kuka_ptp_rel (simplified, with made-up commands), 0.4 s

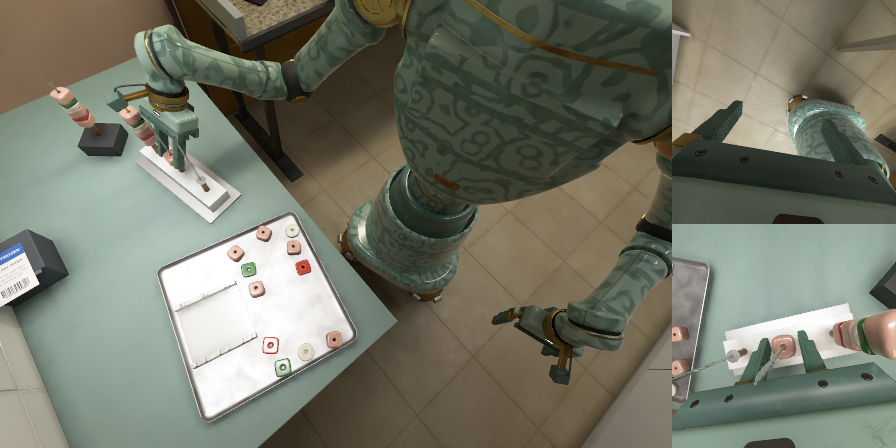R joints 16 31 35 112 85 -133 -142, 443 -519 846, 43 -4 -90, -9 -100 0, 38. L joints -9 34 -4 125 71 -120 62, 305 322 674, 0 0 -100, 0 -100 0, 110. Torso joints 246. Base. Camera 606 -28 1413, -37 -19 -91, -54 84 5

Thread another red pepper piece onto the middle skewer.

R: PTP_REL {A1 -4.45, A2 0.36, A3 3.10, A4 4.61, A5 4.37, A6 -1.92, A7 2.70}
L: PTP_REL {A1 -0.01, A2 -0.03, A3 -0.05, A4 -0.03, A5 -0.09, A6 0.04, A7 -0.03}
